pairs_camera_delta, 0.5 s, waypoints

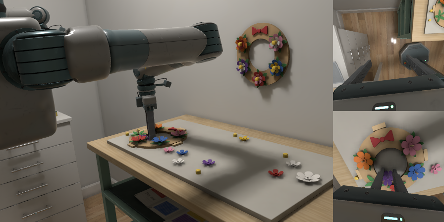R -58 96 1216, 9 97 23, 19 21 -96, 31. L -508 -149 1360, 9 97 23, 67 11 -73, 128. Base. Camera 401, -9 -97 -23

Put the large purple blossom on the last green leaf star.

R: position x=+29 y=-5 z=+8 rotation rx=-0.1 ry=+0.0 rz=+0.1 grip=-3 | L: position x=+0 y=+0 z=+0 rotation rx=+0.0 ry=+0.0 rz=+0.0 | base forward=+0 left=+0 turn_left=+0.0
